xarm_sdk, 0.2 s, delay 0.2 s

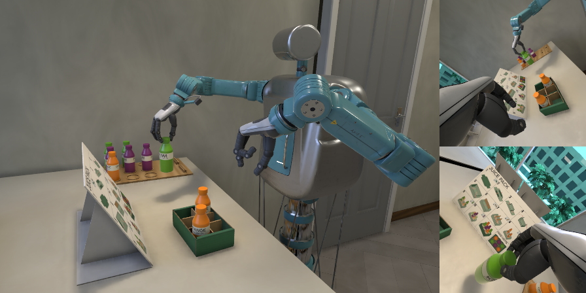R 525 -159 1110, 0 0 -100, 97 24 0, 24, tips 14 25 124, 21 66 125, 4 63 125. L 431 377 1171, 10 -17 -98, -49 85 -20, 17, tips 15 -24 124, 15 -70 125, 6 -43 74. Base. Camera 738 991 1408, -34 -90 -27, -94 35 2
right.set_servo_cartesian([524.7, -159.4, 1109.9, -179.8, 0.2, 103.9])
right.set_gripper_position(210)
right.move_thumb(14.5, 25.5, 124.0)
right.move_index(21.3, 65.6, 125.4)
right.move_middle(4.1, 62.8, 124.8)
left.set_servo_cartesian([430.9, 377.4, 1170.7, -168.6, 0.0, -149.9])
left.set_gripper_position(153)
left.move_thumb(15.2, -24.1, 124.1)
left.move_index(15.0, -69.7, 125.3)
left.move_middle(6.1, -43.2, 73.8)
base.move(0.0, 0.0, 0.0)

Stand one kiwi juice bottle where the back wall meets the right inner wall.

right.set_servo_cartesian([517.0, -53.9, 1101.1, -180.2, 0.1, 113.1])
right.set_gripper_position(79)
right.move_thumb(16.0, 42.2, 119.7)
right.move_index(20.4, 53.4, 121.5)
right.move_middle(4.4, 58.6, 123.4)
left.set_servo_cartesian([430.8, 377.4, 1170.5, -168.6, 0.0, -149.9])
left.move_thumb(15.1, -24.4, 124.1)
left.move_index(14.8, -69.6, 125.2)
left.move_middle(5.9, -43.6, 73.8)
base.move(-0.1, 0.2, 0.0)
